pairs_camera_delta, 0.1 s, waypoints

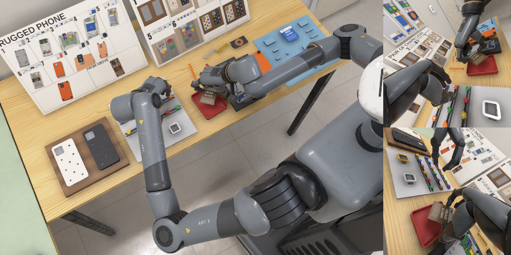R 63 -123 1220, 3 38 93, -91 -37 18, 26, tips 16 17 108, 27 76 109, 6 45 64, -14 43 57. L -95 -97 1170, 15 24 96, -37 91 -17, 21, tips 17 -28 123, 25 -66 125, 6 -65 125, -14 -66 121. Base. Camera 1147, -3 -38 -93

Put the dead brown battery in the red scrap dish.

R: position x=+1 y=+0 z=+0 rotation rx=+0.0 ry=+0.0 rz=-0.1 grip=-14 thumb thumb_x=+2 thumb_y=+15 thumb_z=-4 index index_x=-1 index_y=-14 index_z=-5 middle middle_x=+0 middle_y=+0 middle_z=+0 ring ring_x=+0 ring_y=+0 ring_z=+0 | L: position x=+1 y=+0 z=+0 rotation rx=+0.1 ry=-0.2 rz=-0.5 grip=+1 thumb thumb_x=+0 thumb_y=+0 thumb_z=+0 index index_x=+0 index_y=+0 index_z=+0 middle middle_x=+0 middle_y=+0 middle_z=+0 ring ring_x=+0 ring_y=+0 ring_z=+0 | base forward=+0 left=+0 turn_left=+0.0
